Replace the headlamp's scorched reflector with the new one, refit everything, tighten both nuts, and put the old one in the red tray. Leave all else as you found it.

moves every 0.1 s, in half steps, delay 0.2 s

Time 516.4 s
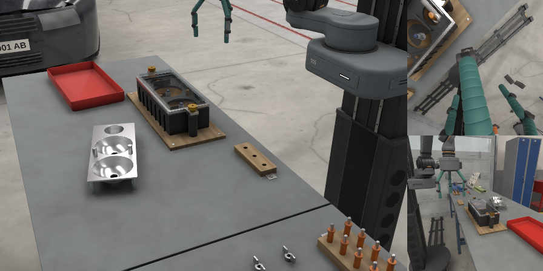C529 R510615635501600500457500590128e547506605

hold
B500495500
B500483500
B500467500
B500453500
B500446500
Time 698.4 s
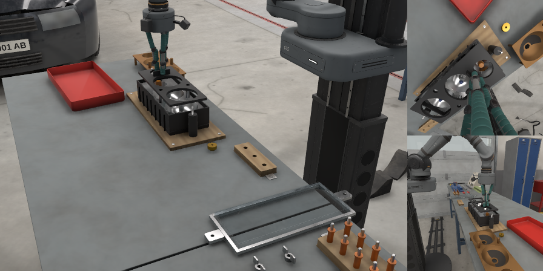C529 R463634609499600502457497590011e509522612

R500508496
R498510505
R496504508
R498502505502500499500
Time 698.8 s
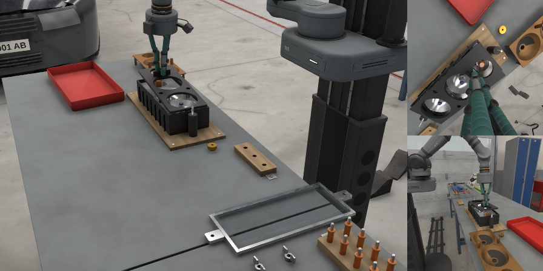C529 R463635608496600508457491590011e510521609

R500502500504500494500
R501508497500500494500
R499516498493500494500
R501524502489500493500
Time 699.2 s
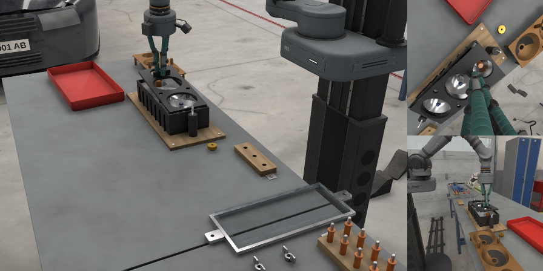C529 R463636608499600509457491590011e507523609

R499526503485500495500
R496518500490500497500
hold
R499502498497500503500
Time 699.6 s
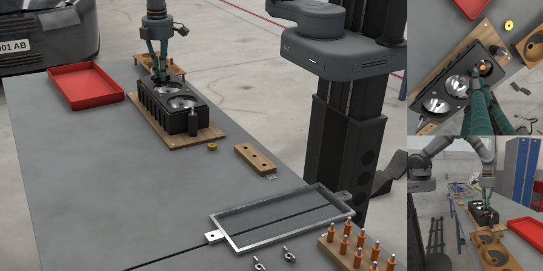C529 R463641609503600501457500590011e504526612

R500508500496500508500
R501514502496500506500
R501516502
R501512502
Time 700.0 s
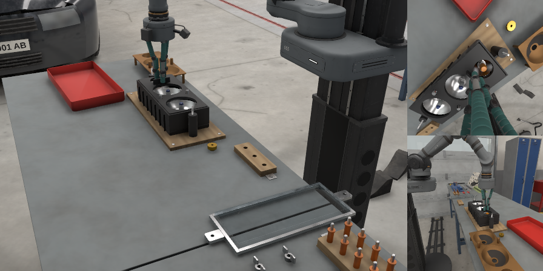C529 R463643609499600499457500590011e505527613

hold
hold
R501502502501500502517
hold
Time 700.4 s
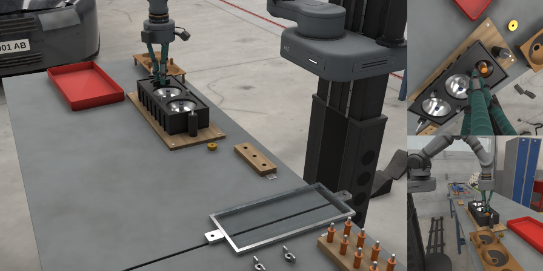C529 R463644609499600499457501590011e504528613

R500502500500500500500
hold
hold
hold
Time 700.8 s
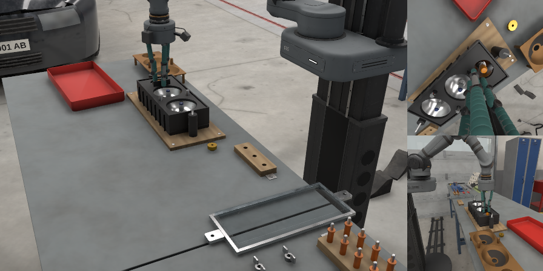C529 R463644609499600499457500590029e504528613

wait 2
R500476500
R502450499500498500510
R514438491503490497500
R528442477507480491500
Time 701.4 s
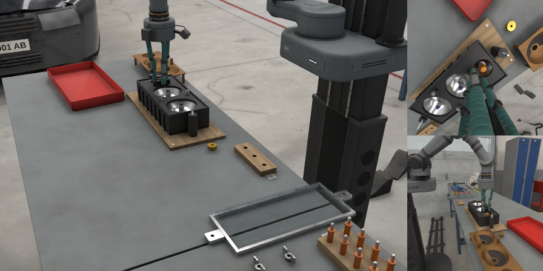C529 R463641609499600499457500590029e505527613

R545464460512464487500
R561488445515452484500
R568500441518446480500
R568502441518446480500
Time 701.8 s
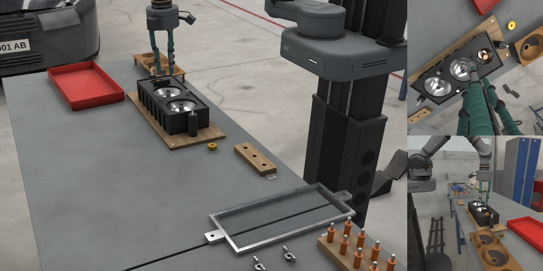C529 R472631601506600507436498577039e511519606

R568502441518446480500
R568500443518448480500
R568500441518448480500e514508422
R568502441521448482500
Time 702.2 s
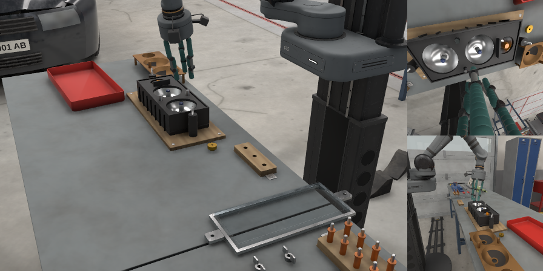C529 R486631589513596525410501544039e513517589

R566502443522446483500
R566500441522446485500
R565500440522448485500
R566500441523448487500
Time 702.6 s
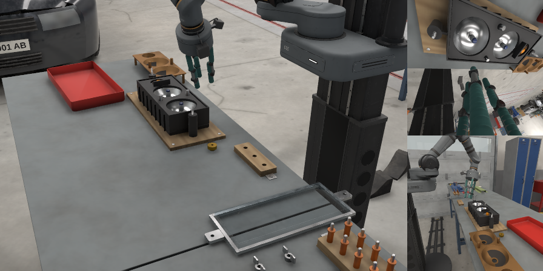C529 R501631576510589545401508506039e518519570

R566500441524448489500
R566500441524448491500
R565500440524448491500
R565500440525448493500
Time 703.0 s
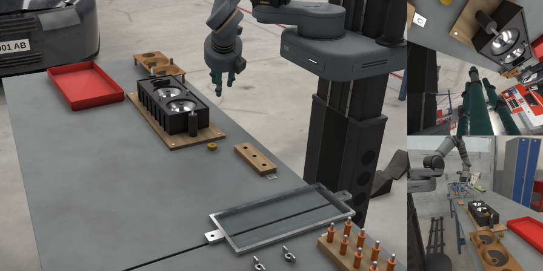C529 R514631563495578562407518469039e529523547

R565500440526450495500
R565500440526448495500e595538416
R564500438526448497500e604540425
R564498438527448498500e610544434
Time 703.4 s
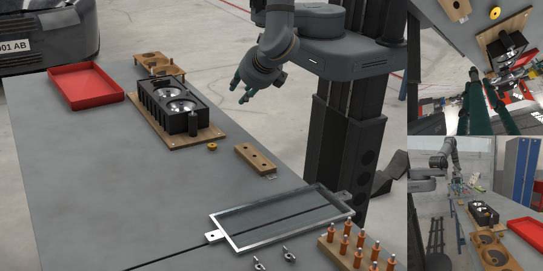C529 R527630552475567570423530444039e543528531

R564498436526448501500e614546439
R564500436525448504500
R565500433525448505500
R565500433526448507500
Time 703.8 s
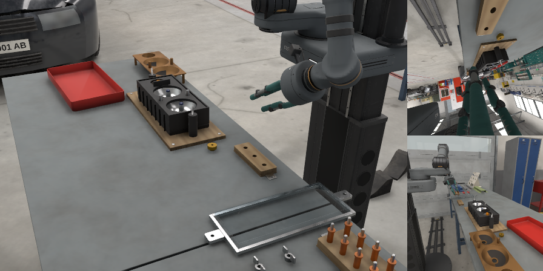C529 R542630536444551565453545424039e574540513

R565500433526448507500
R567500433525448510500
R566498431523448511500
R568498430522446513500
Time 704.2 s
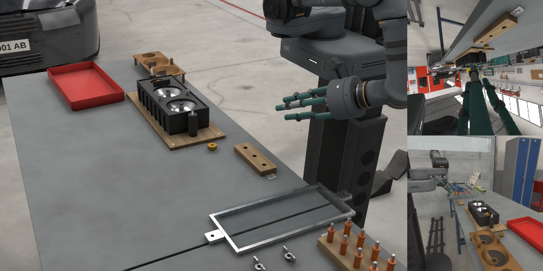C529 R556630521419536547481559422039e601550506

R569498427521446516500
R569500427520446518500
R571500427520446518500e591546528
R571498427518446519500
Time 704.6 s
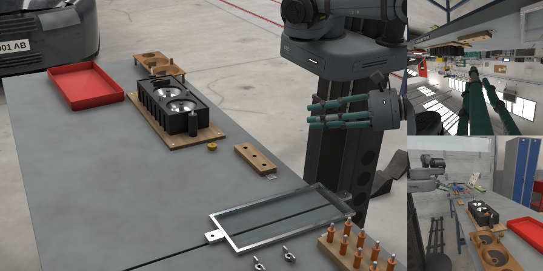C529 R571629505403520516503571429039e625560508

R571498427516446520500
R571502427517446522500
R568516430516450520500
R558536438514458516500
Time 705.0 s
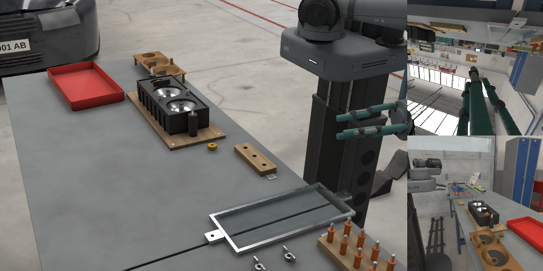C529 R587629489403505478517581444039e642570515

R534570460510472509500
R511600479503486503500
R498614490500494500500e492614507
R496612495e482610509
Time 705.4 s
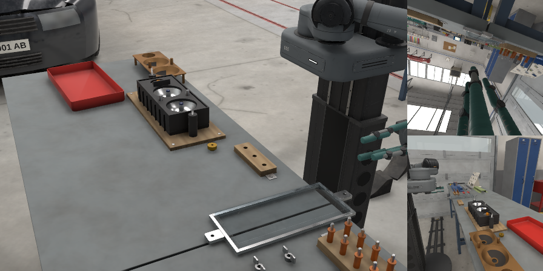C529 R596643480409499458520586454039e649587518

R496588500501498497500
R496558500
R499528498
hold
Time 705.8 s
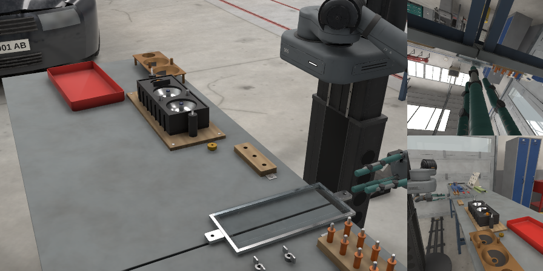C529 R595662479410499457520587454039e647606519

hold
hold
hold
hold
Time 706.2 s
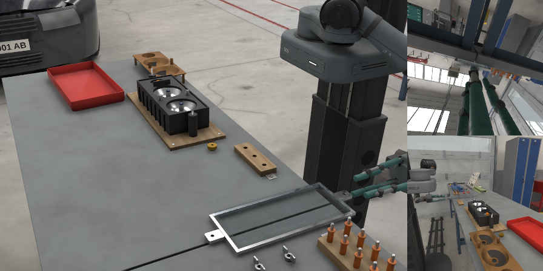C529 R595663479410500457521586455039e646607519

hold
R486508492
R474516486
R466516483
R468508484
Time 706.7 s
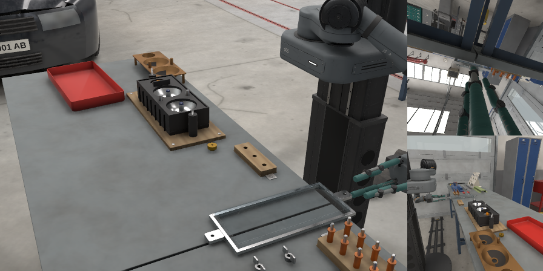C529 R593664478410500457521586455039e644609518

R469502486
R469500486
R471500485
R476500488
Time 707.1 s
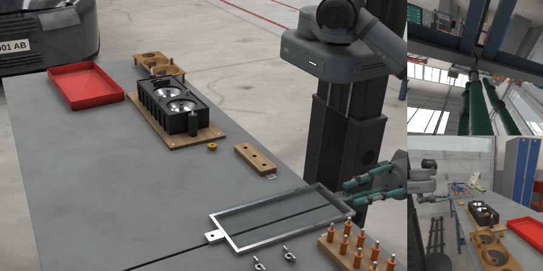C529 R587666475410500457521586455039e641609515

R487500494
R496500500
R500500500
R500500500500500500461
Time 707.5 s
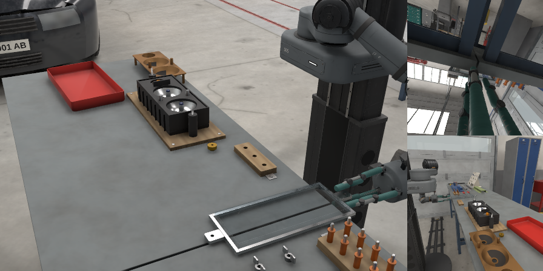C529 R582666473410500457522587455039e637609513

hold
hold
hold
hold
